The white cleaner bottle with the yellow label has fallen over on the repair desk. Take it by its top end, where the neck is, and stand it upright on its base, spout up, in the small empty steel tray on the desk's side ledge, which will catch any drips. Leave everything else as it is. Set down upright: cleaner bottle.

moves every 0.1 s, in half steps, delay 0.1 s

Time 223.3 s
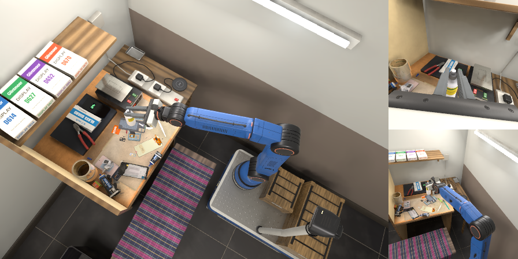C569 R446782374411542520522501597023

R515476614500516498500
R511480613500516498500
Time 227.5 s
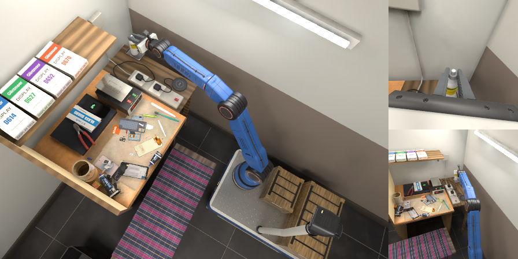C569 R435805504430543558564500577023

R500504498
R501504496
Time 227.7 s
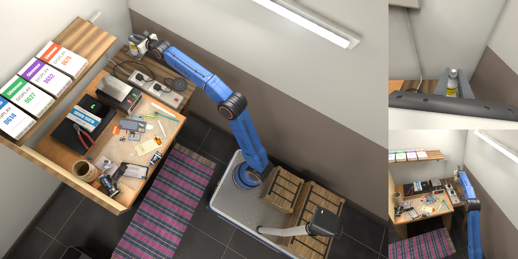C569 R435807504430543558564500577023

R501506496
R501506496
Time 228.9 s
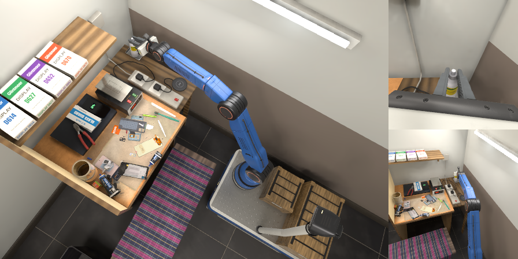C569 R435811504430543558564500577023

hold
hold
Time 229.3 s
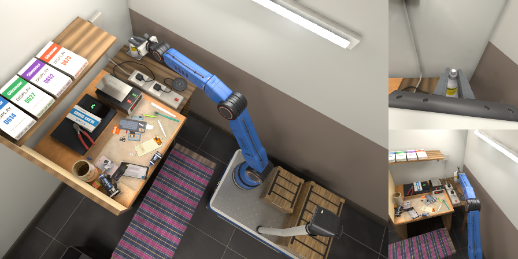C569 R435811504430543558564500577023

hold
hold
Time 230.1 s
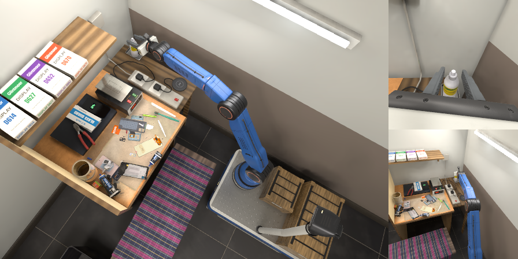C569 R435811504430543558564500577050

R548458460
R558454452
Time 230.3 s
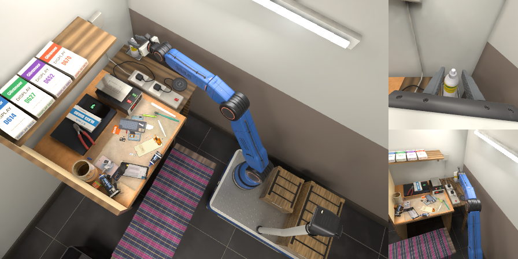C569 R439807500430542558564500577050

R561450448
R556456451
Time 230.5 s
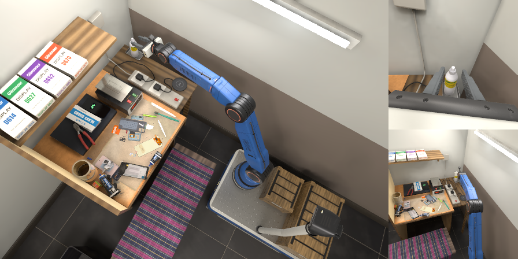C569 R446802495430542558564500577050

R541464462
R526476477
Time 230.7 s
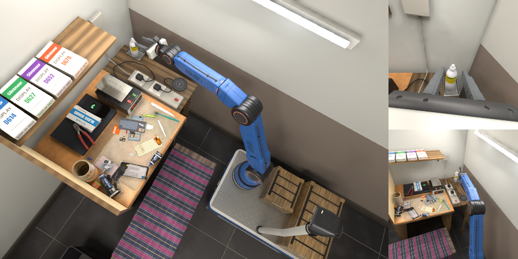C569 R452798490430542558564500577050

R513488489
hold
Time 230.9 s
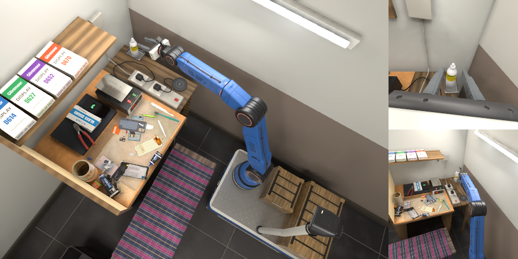C569 R454797489430542558564500577050

hold
hold
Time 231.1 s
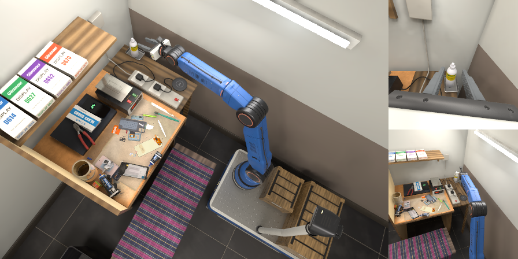C569 R454796488430543558564500577050

hold
hold
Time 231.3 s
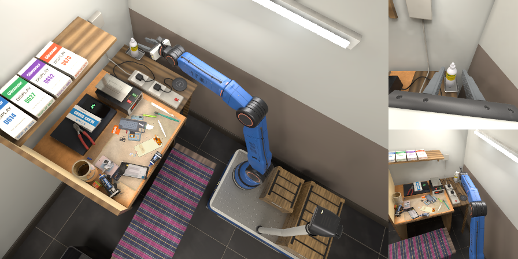C569 R454796488430543558564500577050

hold
hold
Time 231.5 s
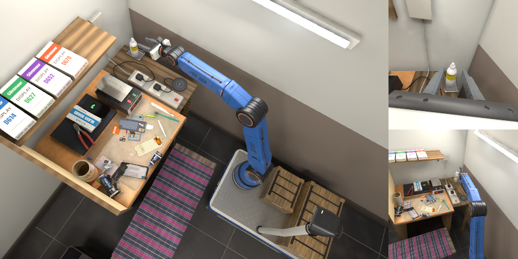C569 R454796488430543558564500577050

hold
hold
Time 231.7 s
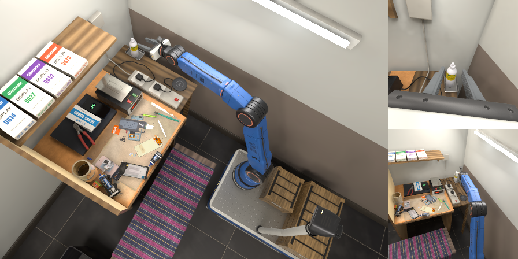C569 R454796488430543558564500577050

done
